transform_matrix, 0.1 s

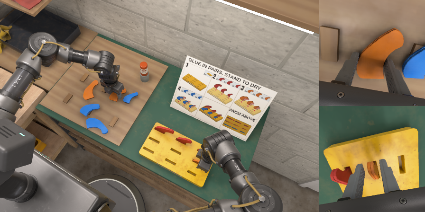R 465 -386 72, 0 0 -100, -100 -5 0, 28. L 565 179 25, 0 0 -100, 2 -100 0, 46. Base. Camera 160 -327 1116, 38 22 -90, 51 -86 1
right matrix: 0.045 -0.999 -0.001 0.465 -0.999 -0.045 0.000 -0.386 0.000 0.001 -1.000 0.072; gripper: 0.028
left matrix: 1.000 0.015 -0.004 0.565 0.015 -1.000 0.004 0.179 -0.004 -0.004 -1.000 0.025; gripper: 0.046
base: 0.000 0.000 0.000

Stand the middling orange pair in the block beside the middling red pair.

right matrix: 0.045 -0.999 -0.003 0.465 -0.999 -0.045 0.004 -0.385 -0.004 0.003 -1.000 0.098
left matrix: 1.000 0.015 0.002 0.565 0.015 -1.000 0.002 0.178 0.002 -0.002 -1.000 0.049; gripper: 0.041
